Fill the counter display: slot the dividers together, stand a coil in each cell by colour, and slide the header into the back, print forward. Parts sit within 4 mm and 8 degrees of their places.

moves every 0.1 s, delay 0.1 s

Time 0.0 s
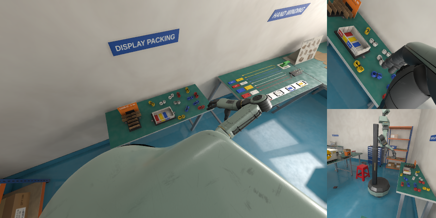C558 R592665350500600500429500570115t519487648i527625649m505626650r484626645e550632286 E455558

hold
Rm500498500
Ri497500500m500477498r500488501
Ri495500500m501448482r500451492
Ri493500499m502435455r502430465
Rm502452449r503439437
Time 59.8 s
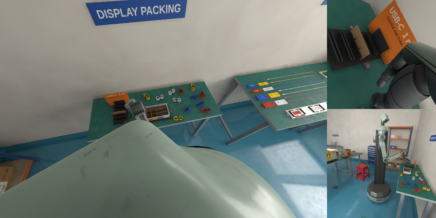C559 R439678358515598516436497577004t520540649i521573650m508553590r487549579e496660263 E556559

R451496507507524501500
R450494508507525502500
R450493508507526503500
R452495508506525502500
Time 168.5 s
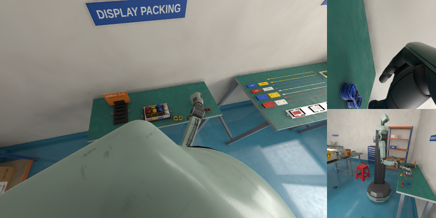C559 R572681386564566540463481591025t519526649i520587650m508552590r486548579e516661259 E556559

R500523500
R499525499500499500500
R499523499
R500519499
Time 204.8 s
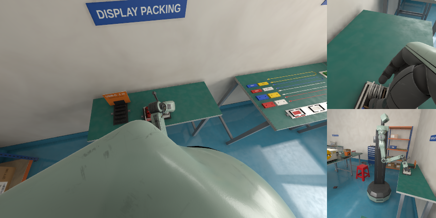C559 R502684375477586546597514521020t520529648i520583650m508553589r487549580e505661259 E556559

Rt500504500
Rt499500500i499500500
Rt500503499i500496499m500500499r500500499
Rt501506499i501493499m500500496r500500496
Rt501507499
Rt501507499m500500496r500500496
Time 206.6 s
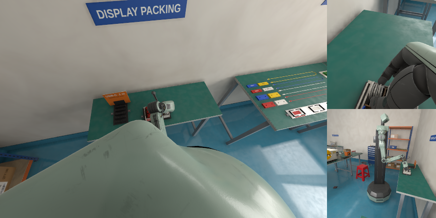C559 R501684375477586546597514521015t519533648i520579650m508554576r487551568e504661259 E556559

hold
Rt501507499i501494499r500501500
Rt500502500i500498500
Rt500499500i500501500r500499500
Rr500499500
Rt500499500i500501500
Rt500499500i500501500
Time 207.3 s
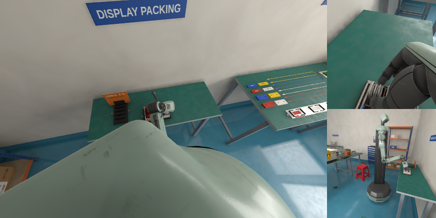C559 R501684375477586546597514521017t520531649i520581650m508554576r487550568e504661259 E556559

Rt500499500i500502500
Rt500499500
hold
R501498500i500499500
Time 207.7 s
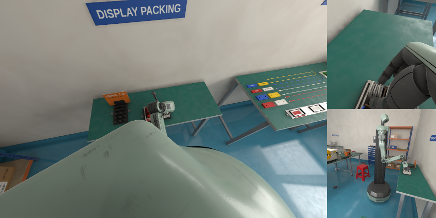C559 R501684375477586546597514521019t519530649i520583650m508554576r487550568e504661259 E556559

R501497500i500499500
R501495501t500499500m500499505r500499504
R501492501i500501500m500500507r500499506
R500490500i499501500m500500507r500498508
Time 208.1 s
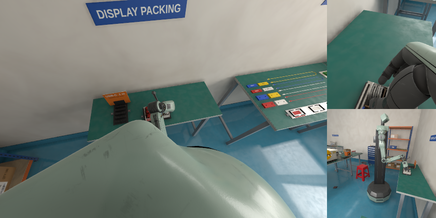C559 R501683375477586546597514521019t519530649i520582650m508553579r487550570e504661260 E556559

R499489499500499500500m500501505r500499507
R495486498500497499500r500499506
R488482497499493496500m500500503
R471480496497487491500r500500502
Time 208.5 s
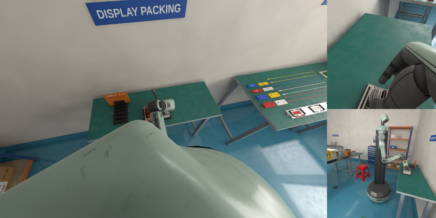C559 R500677374477586545596513524020t519529649i520583650m508554585r487548579e504661261 E556559

R455480496496483487500t500502500i500498500m500499504
R446480499496483486500t500505500i501495500
R444480503496484486500t500505500i501492500
R444481506495485487500t500505500i501495500
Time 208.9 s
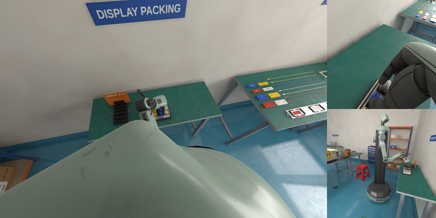C559 R480668373485592536588496547015t519532649i520580650m508553589r487548580e495658268 E556559

R444481507495485489500t500504500i500495500
R444482508495485491500t500504500i500496500
R444483510495485493500t500504500i500497500
R445483511496484494500t500504499i500496499r500500499
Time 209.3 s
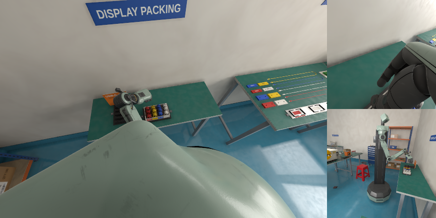C559 R455660376494596526574486566007t520537649i521574650m508553589r487548580e481652279 E556559

R445484511496483495500t500501500i500499500r500501500
R445485512497482496500r500500501
R445486514497480498500r500500501
R445489515497478499500i500501500
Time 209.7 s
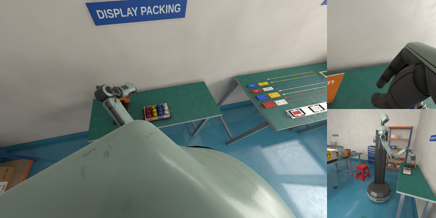C559 R431653380497598519553485584004t520539649i521572650m508553589r487549580e469643287 E556559

R446491516498476498500
R450496518498473497500t500501500
R456501518498472496500
R472508513499478496500
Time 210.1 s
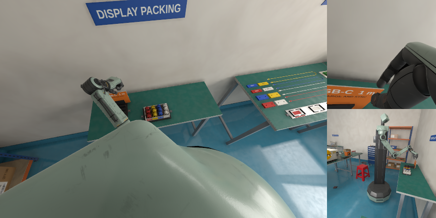C559 R407651387497599513516488598004t520539649i521573650m508553589r487548580e461635294 E556559

R487513508500486498500
R496510504500493500500
hold
hold
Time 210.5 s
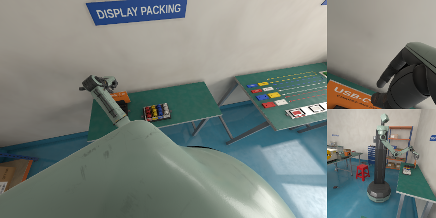C559 R401654390499599511497489599004t520540649i521573650m508553589r487548580e461634295 E556559

R501501500
hold
hold
R501509500
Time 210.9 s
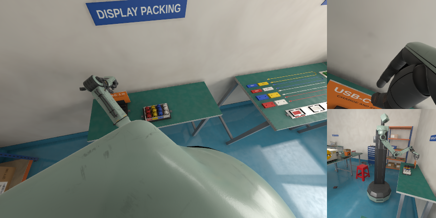C559 R401654390498599512498488599004t520540649i521573650m508553589r487548580e461634295 E556559

R501518500
R500521500
R500519500t500502500i500499500
R500514500t500505500i501496500
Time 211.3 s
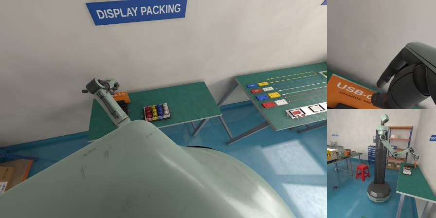C559 R401662390499599511498489599004t520540649i521573650m508553589r487548580e463636293 E556559

R501508500
R501503500t500505500i501495500
Rt500504500i500496500
Rt500504500i500496500
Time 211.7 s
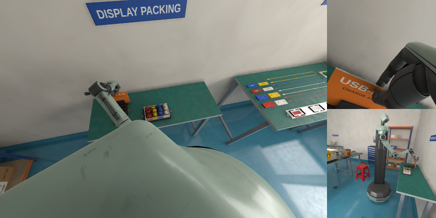C559 R402665390498599512498488599000t520545649i522568650m508553589r487548580e463637293 E556559

Rt499504500i500495500
Rt500501500i500497500
Rt500505498i501495498m500499499r500500498
R500499500t501510496i502491496m500500496r500500496
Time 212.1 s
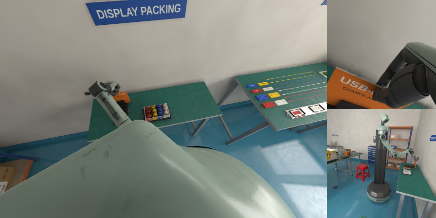C559 R402665390498599512498488599000t519547649i522566651m508553589r487548580e463637293 E556559

R500490500t501513495i502489495
R500480500m500500496r500500496
R500472500i502488496m500500496r500500497
R500469500m500500496r500500497
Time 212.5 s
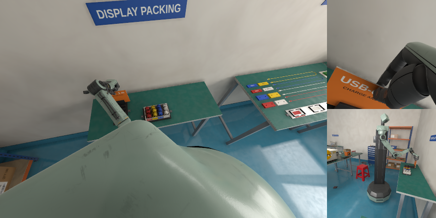C559 R402659390498599512498488599000t519549648i522565650m508553585r487548575e462635294 E556559

R500470500m500500496r500500497
R502475499500500499500
R513478497502499496500t502511496m500500496r500501497
R527481495504499492500
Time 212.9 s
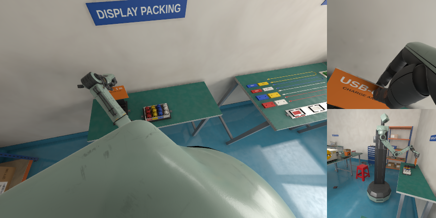C559 R403647390499599512497487599000t520549648i523565650m508553580r487549572e460633296 E556559

R542487492506498488500m500500497r500501497
R552493491508497486500m500501498
R557499490508497486500r500501498
R558501490507498488500
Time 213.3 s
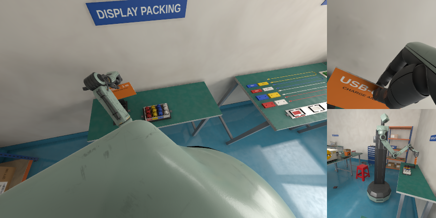C559 R423642387516596523491478597000t520549648i523565650m508553576r487550569e469642290 E556559

R558503491504499492500
R559504491502499496500r500501499
R560505492499501500500
R560506492496502504500
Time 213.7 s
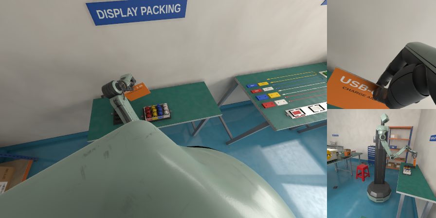C559 R449643383524593529486474595000t520549648i523565650m508554576r487551568e483651283 E556559

R559507492493503508500
R556508492491504511500
R547509493492504510500
R534510493494503507500
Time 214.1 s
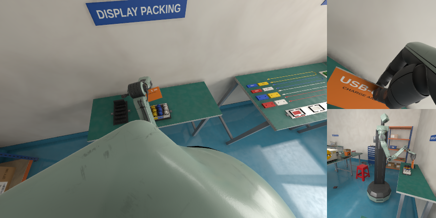C559 R474646380512598518494482598000t520549648i523565650m508554576r487551567e496654281 E556559

R518508495496501504500
R505505499
hold
R499501500500501499500
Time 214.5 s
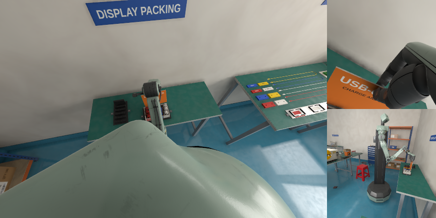C559 R481649378506599513496487599000t520549648i523565650m508554576r487551567e499655280 E556559

hold
hold
R500502499
R500505499
